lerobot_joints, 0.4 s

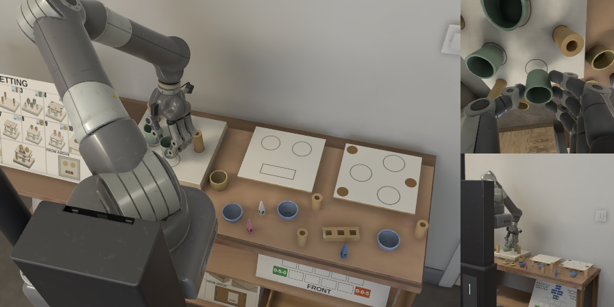R joints -47 64 -40 102 44 66 66, 500 169 142, -26 10 -96, -38 -92 1, 42, tips 0 -32 176, 30 27 177, 0 34 178, -30 27 177. Torso joints 931. Camera -404 -336 1302, 60 21 -77, 25 -97 -7
{"j1.pos": -47.4, "j2.pos": 64.4, "j3.pos": -40.5, "j4.pos": 102.4, "j5.pos": 43.7, "j6.pos": 65.7, "j7.pos": 65.7, "grip.pos": 28, "thumb_x.pos": 0.0, "thumb_y.pos": -31.9, "thumb_z.pos": 175.7, "index_x.pos": 30.3, "index_y.pos": 27.2, "index_z.pos": 177.4, "middle_x.pos": 0.0, "middle_y.pos": 33.7, "middle_z.pos": 178.5, "ring_x.pos": -30.3, "ring_y.pos": 27.4, "ring_z.pos": 177.4, "t1.pos": 931.4}

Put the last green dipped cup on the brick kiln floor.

{"j1.pos": -47.4, "j2.pos": 64.9, "j3.pos": -40.2, "j4.pos": 102.0, "j5.pos": 44.6, "j6.pos": 65.5, "j7.pos": 65.5, "grip.pos": 17, "thumb_x.pos": 0.0, "thumb_y.pos": -27.2, "thumb_z.pos": 174.8, "index_x.pos": 30.3, "index_y.pos": 26.3, "index_z.pos": 177.7, "middle_x.pos": 0.0, "middle_y.pos": 26.2, "middle_z.pos": 177.1, "ring_x.pos": -30.3, "ring_y.pos": 26.5, "ring_z.pos": 177.2, "t1.pos": 932.1}
